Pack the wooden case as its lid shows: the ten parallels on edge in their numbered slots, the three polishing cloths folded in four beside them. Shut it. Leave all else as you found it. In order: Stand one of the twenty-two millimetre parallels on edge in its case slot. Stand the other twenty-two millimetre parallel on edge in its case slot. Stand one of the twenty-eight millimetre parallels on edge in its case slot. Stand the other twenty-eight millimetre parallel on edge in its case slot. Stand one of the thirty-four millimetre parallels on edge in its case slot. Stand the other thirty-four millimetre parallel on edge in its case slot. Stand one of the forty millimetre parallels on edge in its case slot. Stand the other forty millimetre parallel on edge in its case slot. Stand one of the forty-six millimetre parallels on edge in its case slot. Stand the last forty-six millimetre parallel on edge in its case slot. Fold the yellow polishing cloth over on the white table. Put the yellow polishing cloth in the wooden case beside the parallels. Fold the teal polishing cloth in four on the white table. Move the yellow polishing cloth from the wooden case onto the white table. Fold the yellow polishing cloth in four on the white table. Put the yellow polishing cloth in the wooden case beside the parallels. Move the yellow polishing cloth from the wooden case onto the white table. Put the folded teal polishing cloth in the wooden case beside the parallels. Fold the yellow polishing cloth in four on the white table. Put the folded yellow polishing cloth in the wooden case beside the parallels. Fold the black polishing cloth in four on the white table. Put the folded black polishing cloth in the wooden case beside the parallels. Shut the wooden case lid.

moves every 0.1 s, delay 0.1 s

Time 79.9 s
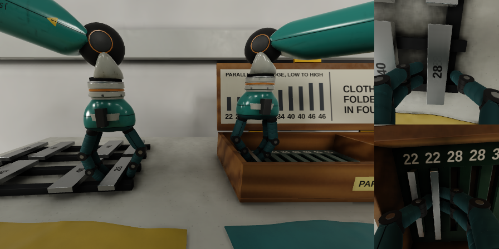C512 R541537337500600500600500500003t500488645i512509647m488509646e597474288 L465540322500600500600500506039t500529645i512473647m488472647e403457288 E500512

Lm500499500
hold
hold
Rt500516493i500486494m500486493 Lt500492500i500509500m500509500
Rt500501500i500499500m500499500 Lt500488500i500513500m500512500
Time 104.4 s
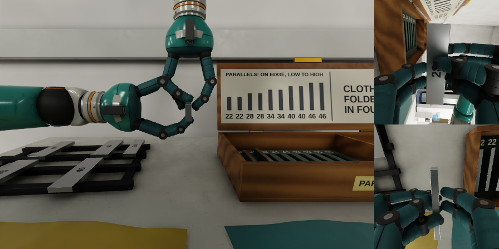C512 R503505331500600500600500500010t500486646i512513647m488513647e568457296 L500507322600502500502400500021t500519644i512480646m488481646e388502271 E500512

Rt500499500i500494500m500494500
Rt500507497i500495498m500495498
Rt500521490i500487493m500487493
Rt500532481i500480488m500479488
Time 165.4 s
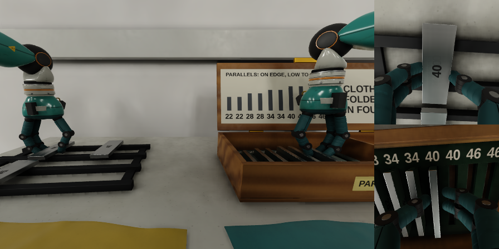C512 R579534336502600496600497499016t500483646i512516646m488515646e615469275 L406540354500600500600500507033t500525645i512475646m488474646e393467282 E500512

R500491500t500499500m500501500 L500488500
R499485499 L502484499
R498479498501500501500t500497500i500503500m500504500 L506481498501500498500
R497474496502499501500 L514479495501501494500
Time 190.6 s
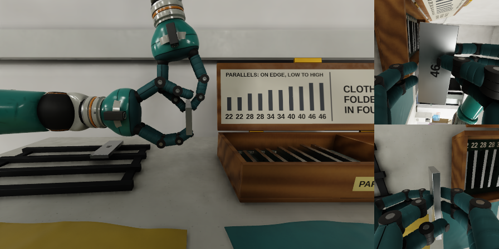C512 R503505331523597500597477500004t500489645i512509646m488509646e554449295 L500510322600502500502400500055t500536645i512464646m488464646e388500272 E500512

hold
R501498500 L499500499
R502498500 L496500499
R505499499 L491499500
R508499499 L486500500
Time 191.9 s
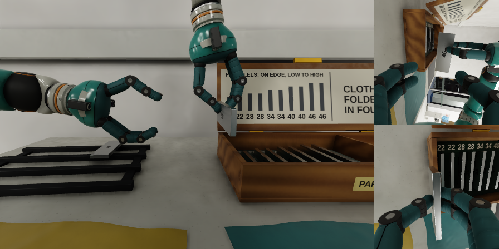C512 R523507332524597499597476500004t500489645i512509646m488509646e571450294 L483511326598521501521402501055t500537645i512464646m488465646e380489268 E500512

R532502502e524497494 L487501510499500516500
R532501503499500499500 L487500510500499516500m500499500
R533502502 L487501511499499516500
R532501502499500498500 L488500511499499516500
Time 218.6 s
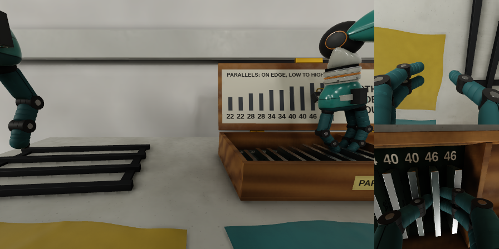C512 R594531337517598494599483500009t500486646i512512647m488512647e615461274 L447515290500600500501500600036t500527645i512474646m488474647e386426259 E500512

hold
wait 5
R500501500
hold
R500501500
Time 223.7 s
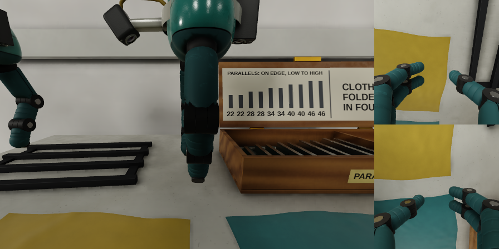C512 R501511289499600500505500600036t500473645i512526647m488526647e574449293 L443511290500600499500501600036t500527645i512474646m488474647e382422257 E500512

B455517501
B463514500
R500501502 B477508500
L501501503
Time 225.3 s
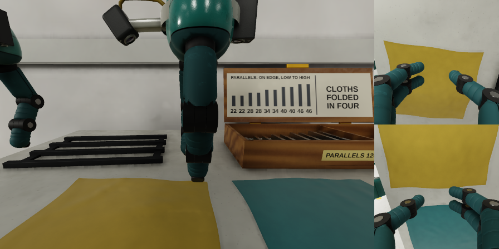C513 R508517286500600500505500600036t500473645i512526647m488526647e582455291 L451517288500600500500500600036t500527645i512474646m488474647e390429255 E500512

E581558
E594567
E584560
E557540
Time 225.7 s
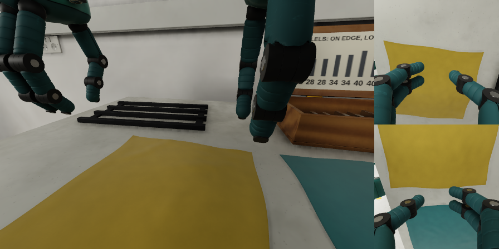C522 R519507286500600500527500596036t500473645i512526647m488526647e593445274 L464507300500600500523500597036t500527645i512474646m488474647e398418283 E517524

hold
hold
hold
hold
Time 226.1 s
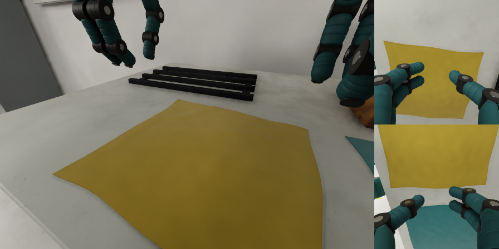C532 R531506281500600500550500586036t500473645i512526647m488526647e599444251 L481506308500600500546500589036t500527645i512474646m488474647e413418308 E528532

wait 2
R500502500 L500502500
R500505500 L500505500
R501512500 L500512499500501500500
R501519500 L500519498
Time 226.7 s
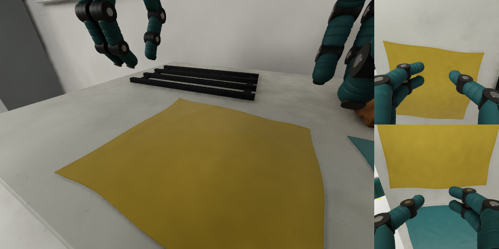C532 R531507280500600500551500586036t500473645i512526647m488526647e599445250 L481507308500600500547500588036t500527645i512474646m488474647e413418309 E528532

R501525500 L501525498500501500500
R502528500 L501529498500502500500
R502529500 L500530497500502500500e509515512
R502529500 L500529497500502500500e510517512
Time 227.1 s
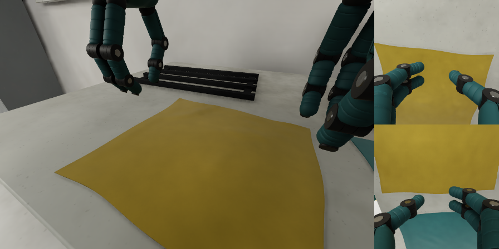C532 R532517280500600500551500586036t500473645i512526647m488526647e600451251 L482517307500600500549500587036t500527645i512474646m488474647e417421312 E528532

R501526500 L500526498
R501522500 L500522499501501500500
R501516500 L500517499
R500511501 L500512499500501500500
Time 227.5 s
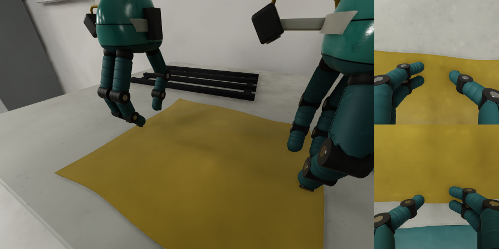C532 R533529280500600499551500586036t500473645i512526647m488526647e600458252 L482529306500600500551500586036t500527645i512474646m488474647e422428317 E528532

R500508500 L500509500
R500506500 L500506501
R500504500 L500503500
L500503500
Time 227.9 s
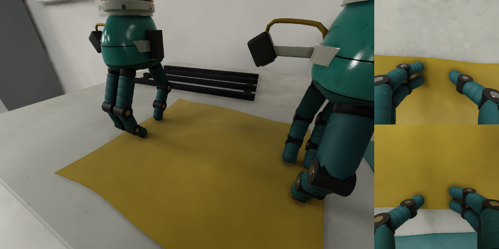C532 R533533280500600500551500586036t500473645i512526647m488526647e600460252 L482533306500600500551500586036t500527645i512474646m488474646e423430318 E528532

hold
R500502500 Li500500501
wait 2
Rt500504500i500497500m500498500 Lt500496499i500502500m500502500
Rt500513497i500490498m500491498 Lt500486496i500509498m500509498
Rt500521492i500484495m500484495 Lt500478492i500516496m500516496
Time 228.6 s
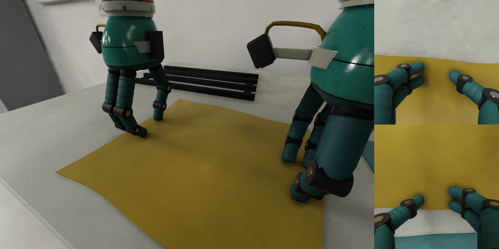C532 R533533281501600500551500586035t500474645i512525646m488525646e600461252 L482533306500600499551501586035t500527645i512474646m488474646e424430318 E528532

Rt500519493i500484496m500484496 Lt500479492i500516495m500517495
Rt500508497i500492498m500492498 Lt500510503i500494502m500494502
Rt500499502i500499501m500499501
Rt500495504i500502502m500502502 Li500488504
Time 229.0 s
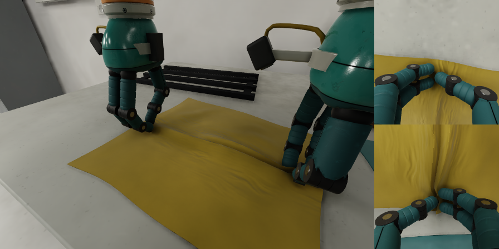C532 R533534280500600500551500586000t500493639i512510643m488510642e600461252 L482534306500600500551500586002t500508639i512488642m488488643e424430318 E528532

Rt500494505i500503503m500503503 Li500491503m500492502
Rt500495503i500503502m500503502 Li500493502m500493502
L500500500t500503501i500492502
Rt500499501i500501501m500501501 Li500493502m500494502
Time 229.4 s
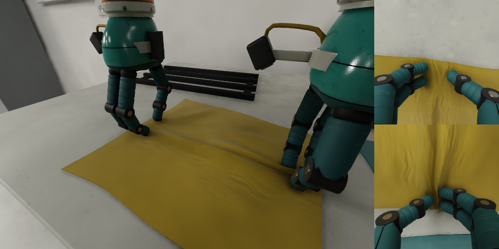C532 R533534280500600500551500586008t500487644i512512645m488512645e600461252 L482533306500600500551500586028t500524645i512479645m488478646e424430318 E528532

Li500494502
Lt500499500
Rt500501500m500500501 Lt500499500
Ri500499500 Lt500501500m500497501
Ri500500501 L499503500t500501500
Rt500499501i500501501m500501501 L499504500t500498500i500499501m500500501
R500502500t500503501i500497501m500498501 L499505500t500495500i500505500m500505500
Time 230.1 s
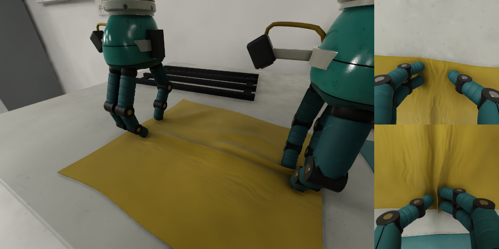C532 R533533280500600500551500586008t500487644i512512646m488512645e600461252 L482533306500600500551500586035t500526645i512474647m488474647e424430318 E528532

Rm500497501 Lm500506500
Rt500504501i500496501 Lt500495500i500505500m500506500
Rt500505500i500496500m500497501 L500504502t500495500i500505500m500505500
Rt500505500i500496500m500496501 Lt500495500i500505500m500505500
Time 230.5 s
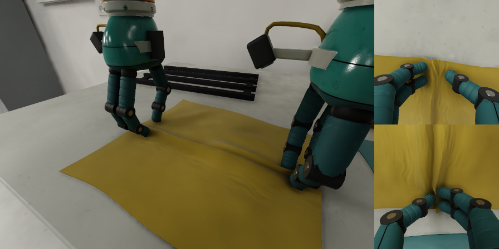C532 R533533281500600500551500586002t500490646i512509646m488509646e600461252 L482533306500600499551501586024t500520645i512479646m488480647e424430319 E528532

Rt500506499i500495500m500496500 Lt500495500i500504500m500505500
Rt500506499i500495500m500495500 Lt500495500i500504500m500504500
Rt500502499i500494500m500499500 Lt500496500i500504500m500504500
Rt500505498i500497499m500497499 Lt500496501i500503501m500504501
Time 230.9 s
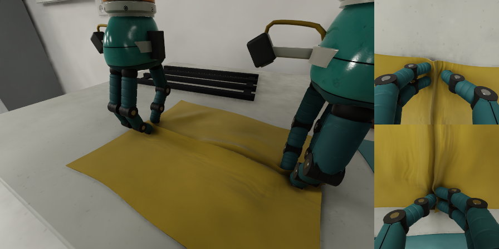C532 R533533281500600500551500586000t500491647i512506647m488507647e600461252 L482533306500600500551500586013t500514645i512484646m488485646e424430318 E528532

Rt500518491i500487494m500487494 Lt500496501i500503501
Rt500529483i500479488m500479489 Lt500496501i500503501m500504501
Rt500534477i500474484m500474485 Lt500495500i500504501m500505500
Ri500475485 Lt500495500i500504500m500505500
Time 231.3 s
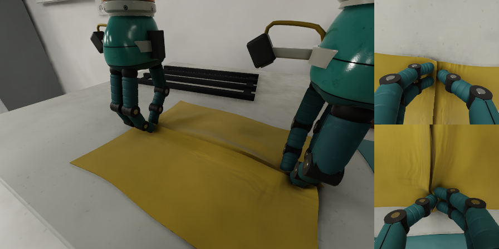C532 R533533281500600500551500586000t500494646i512504646m488506646e600461252 L482533306501600500551500586003t500510646i512489646m488490647e424430318 E528532

Lt500494500i500505500m500505500
Lt500499500i500505500m500506500
Lt500500499i500506499m500502499
Li500504499
Lt500487494i500508496m500509496
Lt500475487i500516492m500518491
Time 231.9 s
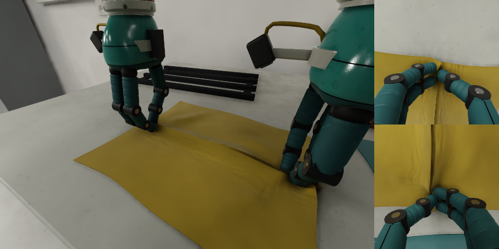C532 R533533281500600500551500586000t500494645i512504646m488505646e600461252 L482533306501600500551500586001t500510646i512492647m488492647e424430318 E528532

Lt500466478i500524486m500527485
Lt500466478i500525486
Lt500467478
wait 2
R501501500
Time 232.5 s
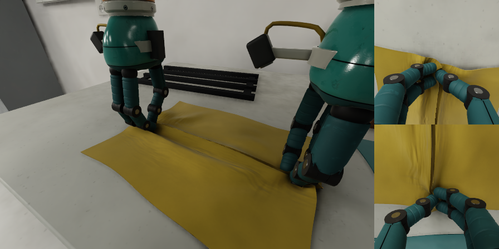C532 R533533281500600500551500586000t500494645i512504646m488505646e600461252 L482533306500600500551500586000t500507645i512492646m488493646e424430318 E528532

R501500500 L499502501
R501497500 L499499501
R501493500 L499495500
R501490500 L499491500
R500489499 L499488500
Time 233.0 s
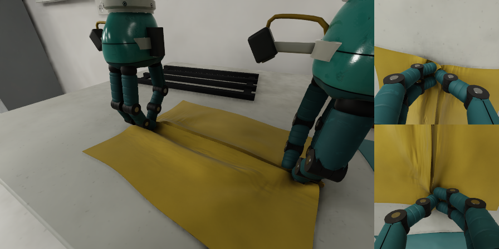C532 R533532281500600500551500586000t500495645i512504646m488505646e600460252 L482532306500600500551500586000t500506645i512492646m488493646e423429318 E528532

R500489499 L500487500
R501489500 L500488500
R501490500 L499490501
R500492499 L499492501
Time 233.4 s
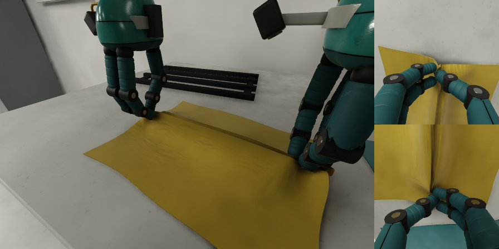C532 R533527281500600500551500586000t500495645i512504646m488505646e600457251 L482527306500600500551500586000t500506645i512492646m488493646e421427316 E528532

R500495499 L500494500
R501497500 L500497500
hold
hold
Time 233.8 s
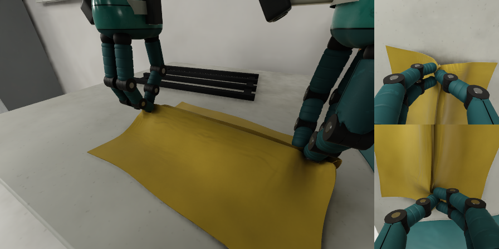C532 R533524280500600500551500586000t500495645i512504646m488505646e600455251 L482524306500600500551500586000t500506645i512492646m488493646e419426315 E528532

hold
R500500500 L499499501
R500497500 L499497501
R500492499 L500491500
R501486499 L500485500
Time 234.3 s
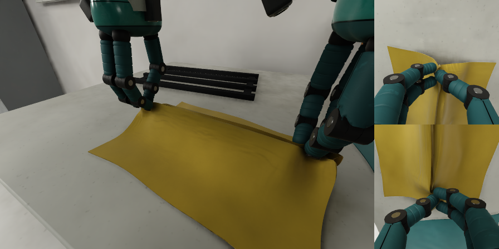C532 R533523280500600500551500586000t500495645i512504646m488505646e600455251 L482523306500600500551500586000t500506645i512492646m488493646e419426315 E528532

R501481500 L500480500e493491493
R500478500 L499477500e492489491
R501476500500500500500 L499476500
R501476500 L500476500
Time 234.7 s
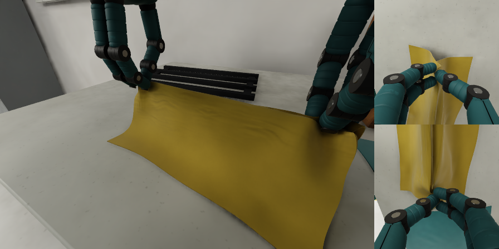C532 R533514280500600500551500586000t500495645i512504646m488505646e600450250 L482514306500600500552500586000t500506645i512492646m488493646e416422312 E528532

R501475500 L500475500
R500477499e498484497 L500476500
R500479499 L500478500
R500483500 L500482500
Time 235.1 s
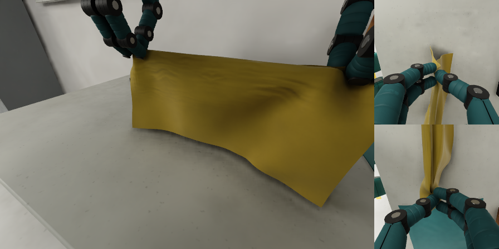C532 R533503280500600500551500586000t500495645i512504646m488505646e600444249 L482503306500600500551500586000t500506645i512492646m488493646e412419309 E528532

R501490500 L499490501
R501495500 L499495501
hold
hold
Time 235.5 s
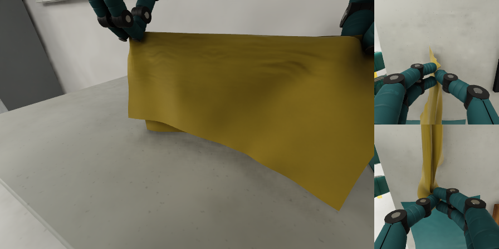C532 R533499280500600500551500586000t500495645i512504646m488505646e600441248 L482499306500600500551500586000t500506645i512492646m488493646e411418307 E528532

hold
hold
hold
hold
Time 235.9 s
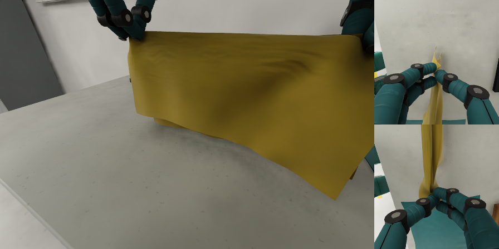C532 R533499280500600500551500586000t500495645i512504646m488505646e600441248 L482499306500600500551500586000t500506645i512492646m488493646e411418307 E528532

hold
hold
hold
hold
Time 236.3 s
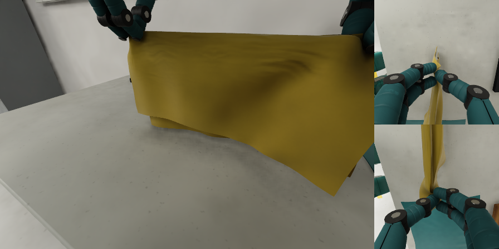C532 R533499280500600500551500586000t500495645i512504646m488505646e600441248 L482499306500600500551500586000t500506645i512492646m488493646e411418307 E528532

hold
hold
hold
hold
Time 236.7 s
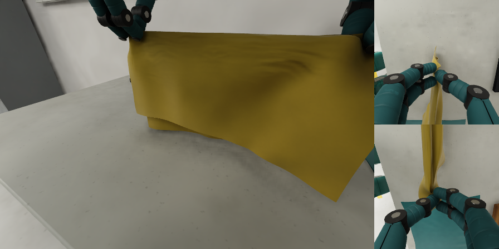C532 R533499280500600500551500586000t500495645i512504646m488505646e600441248 L482499306500600500551500586000t500506645i512492646m488493646e411418307 E528532

hold
hold
hold
hold
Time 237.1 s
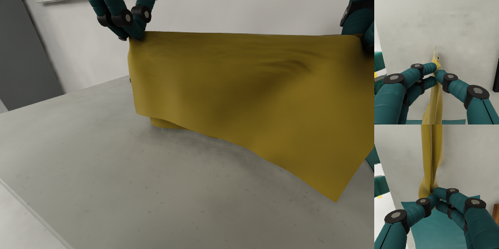C532 R533499280500600500551500586000t500495645i512504646m488505646e600441248 L482499306500600500551500586000t500506645i512492646m488493646e411418307 E528532

hold
hold
hold
hold
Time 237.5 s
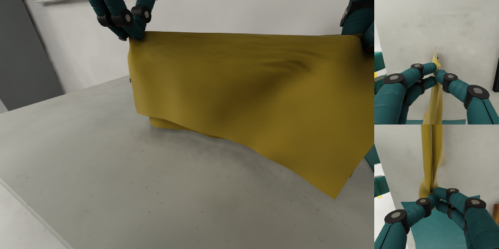C532 R533499280500600500551500586000t500495645i512504646m488505646e600441248 L482499306500600500551500586000t500506645i512492646m488493646e411418307 E528532

hold
hold
hold
hold
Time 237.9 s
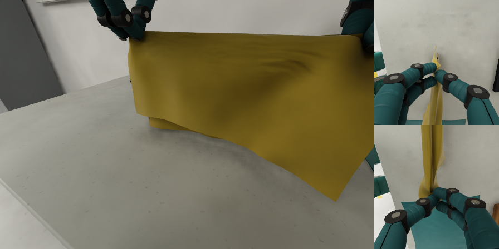C532 R533499280500600500551500586000t500495645i512504646m488505646e600441248 L482499306500600500551500586000t500506645i512492646m488493646e411418307 E528532

hold
hold
hold
hold
R501501501 L501500502
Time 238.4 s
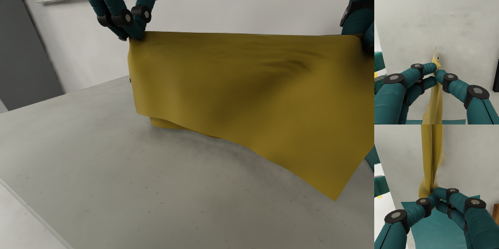C532 R533499280500600500551500586000t500495645i512504646m488505646e600441248 L482499306500600500551500586000t500506645i512492646m488493646e411418307 E528532

R502501502 L502501503
R504502506 L504502507
R507504512 L506503512
R510507516 L509506516
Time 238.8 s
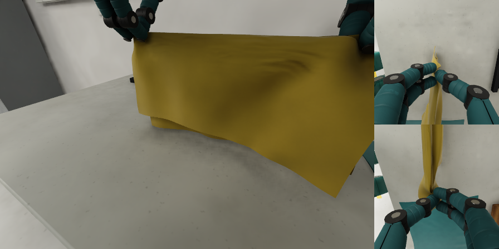C532 R534499282500600500551500586000t500495645i512504646m488505646e600441248 L483500308500600500551500586000t500506645i512492646m488493646e412418308 E528532

R512509519 L511509519e513500506
R512512520 L512512521e515500507
R511515520 L512514521
R511517519 L511516519
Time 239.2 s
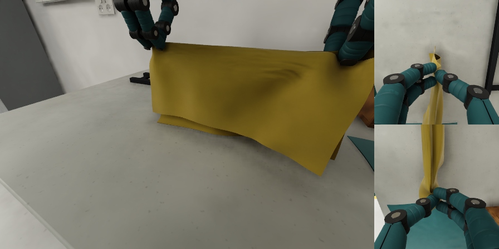C532 R539503290500600500551500586000t500495645i512504646m488505646e600445249 L488504316500600500551500586000t500506645i512492646m488493646e418419311 E528532

R511520518 L510519518
R510520517 L510520518
R509520516 L509521517
R509522515 L509522515
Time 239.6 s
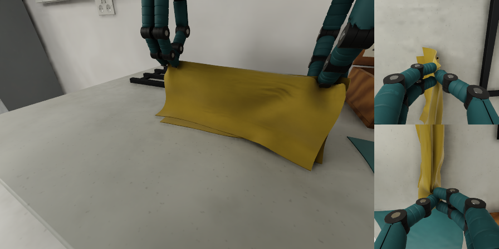C532 R543512298500600499551501586000t500495645i512504646m488505646e600450250 L492512324500600500551500586000t500506645i512492646m488493646e425422315 E528532

R509523515 L509522515
R509523515 L508523515
R508523514 L507523514
R507524513e498511503 L507523513
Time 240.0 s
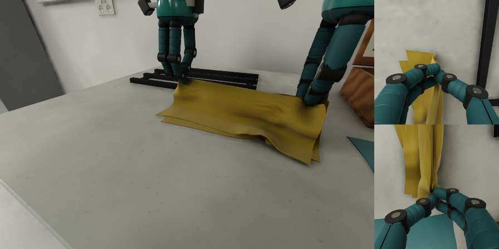C532 R547521304500600499551500586000t500495645i512504646m488505646e599456252 L496522330500600500551500586000t500504645i512497644m488493646e431427319 E528532

R507523512e498509503 L507521511i500519489e514509505
R506519509 L505518509
R504514507501500500500 L504514507
R503509504 L502509505
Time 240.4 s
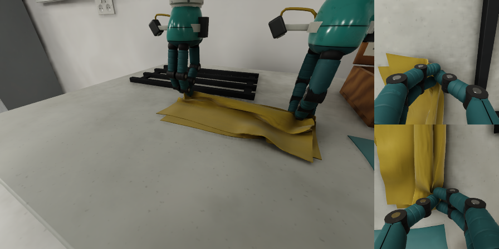C532 R550529309500600500551500586000t500495645i512504646m488505646e598460253 L499530335500600500551500586000t500504645i512497644m488493646e437431321 E528532

R501506502 L501504502
L500502501
hold
hold
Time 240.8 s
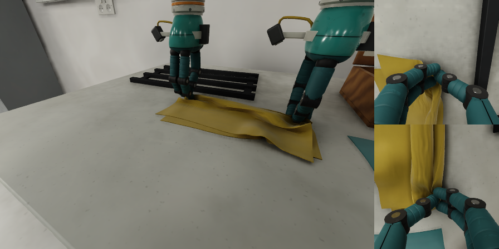C532 R550531310500600500551500586000t500495645i512504646m488505646e598461254 L499532336500600500551500586000t500504645i512497644m488493646e438433322 E528532

hold
R501501500 L500499501
R502500501
R503499503 L501498503
R504498504 L502496505
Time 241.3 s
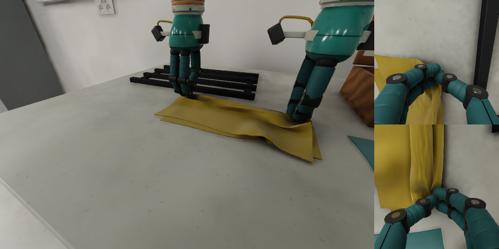C532 R551531310500600500551500586000t500495645i512504646m488505646e598461254 L499531336500600500551500586000t500504645i512497644m488493646e438433322 E528532

R504496506 L503495507
R505495507 L504495508
R505496507 L504497508
R505498507 L504498508
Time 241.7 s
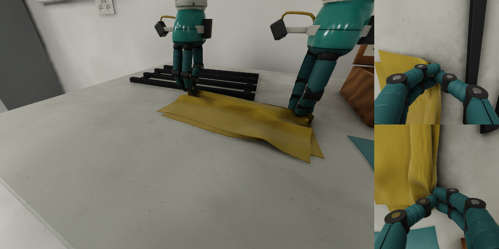C532 R552529313500600500551500586000t500495645i512504646m488505646e597461254 L501529339500600500551500586000t500504645i512497644m488493646e439433322 E528532

R505501508 L504500508
R505503508 L504502508
R505504507 L503503507
R505504505 L503503507
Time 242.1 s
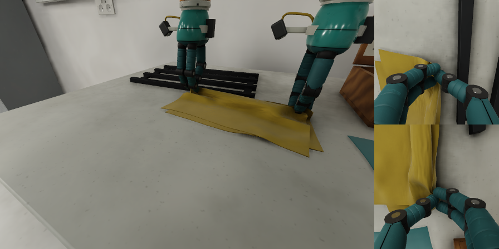C532 R554530316500600500551500586000t500495645i512504646m488505646e596461255 L503530342500600500551500586000t500504645i512497644m488493646e441434323 E528532

R503502503
R502501502 L500501502
hold
L500501501
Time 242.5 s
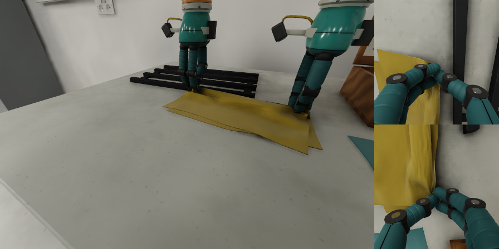C532 R555530318500600500551500586000t500495645i512504646m488505646e595462256 L504530344500600500551500586000t500504645i512497644m488493646e442436323 E528532

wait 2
Rt500530479i500477486m500476487 Lt500470479
Rt500522486i500485491m500484491 Lt500479486i500512493m500518490
Rt500503496i500500498m500499498 Lt500497496i500498499m500503497
Rt500490500i500511500m500509500 Lt500511500i500488502m500492500
Rt500488501i500513501m500511501 Lt500513501i500486503m500491501
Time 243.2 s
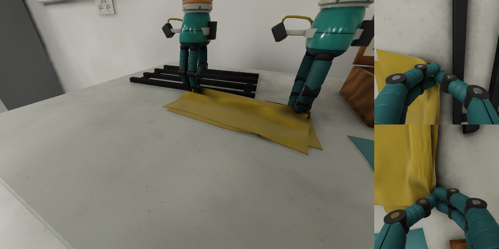C532 R555530318500600500551500586000t500493644i512505645m488506645e595462256 L504530344500600500551500586000t500505644i512496644m488492646e442436323 E528532

Rt500487502i500513502m500512502 L499500500t500514502i500487502m500490501
Rt500494501i500506501m500506501 Lt500506501i500494501m500495501
Rt500499500m500502500 Lm500499500
Ri500499500 Lt500499500i500501500
